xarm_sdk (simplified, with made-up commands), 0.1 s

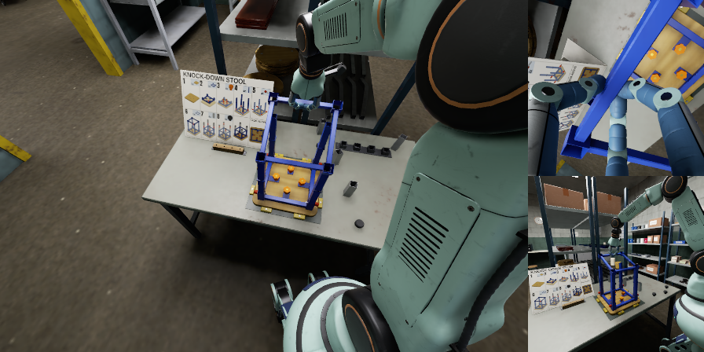R 543 -45 379, 32 -15 -93, -84 40 -36, 6, tips 0 -19 145, 6 4 144, -4 5 140. Base. Camera 42 195 783, 54 -12 -84, -21 -98 0
arm.set_servo_cartesian([543.4, -44.6, 378.6, -159.1, 0.4, -115.5])
arm.set_gripper_position(38)
arm.move_thumb(0.0, -19.3, 145.4)
arm.move_index(5.8, 4.4, 144.2)
arm.move_middle(-4.3, 5.4, 140.2)
base.move(0.0, 0.0, 0.0)

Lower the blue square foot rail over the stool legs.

arm.set_servo_cartesian([546.6, -46.1, 371.4, -161.7, 0.3, -115.0])
arm.set_gripper_position(136)
arm.move_thumb(1.0, 15.1, 121.5)
arm.move_index(-10.5, -18.8, 126.3)
arm.move_middle(10.5, -18.9, 118.8)
base.move(0.2, 0.2, 0.0)
